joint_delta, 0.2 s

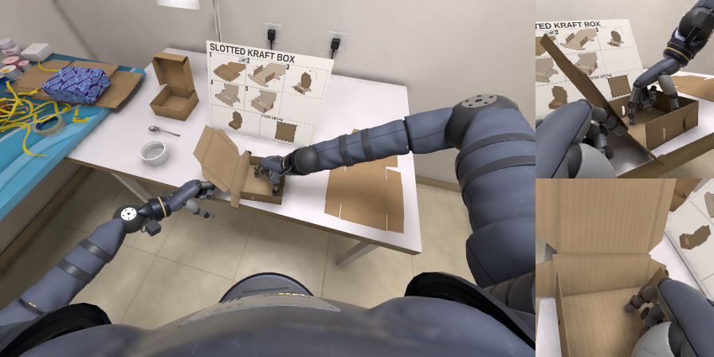R joints 80 31 -121 101 35 -24 76, 478 -25 730, -14 20 -97, 81 59 1, 56, tips 16 -3 124, 15 92 126, 7 45 65, -10 42 57, -21 41 52. L joints -6 47 -24 108 107 -30 -40, 407 127 764, 0 -69 -72, -79 44 -43, 48, tips 15 -3 124, 15 -90 125, 6 -43 74, -10 -40 66, -21 -39 60. Torso joints 648. Base. Head -5 58. Camera 116 -5 1345, 53 -4 -85, -8 -100 0

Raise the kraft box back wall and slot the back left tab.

R488499500490494504501483t499514501i500491501m500500499r500500500l500500499 L583507397496331532711499t500499500i500500500m500500500r500500500l500500501 T499 B500500500 E500500
